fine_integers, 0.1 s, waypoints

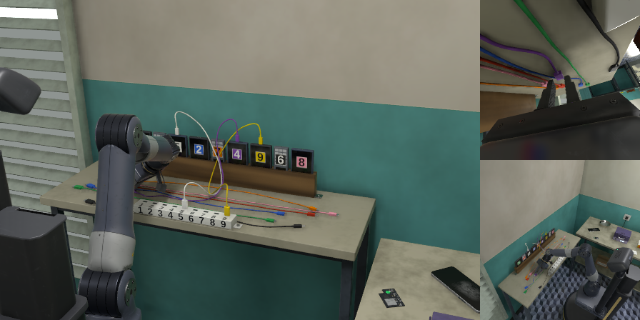R 560 215 878, 20 67 -71, -96 30 1, 21. Base. Camera -868 -686 1639, 87 32 -38, 34 -94 -2
55952,21482,87839,-14504,19735,6069,2084,0,0,0

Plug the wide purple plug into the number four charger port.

56174,22049,86485,-14480,19729,6074,2084,24,-5,-8
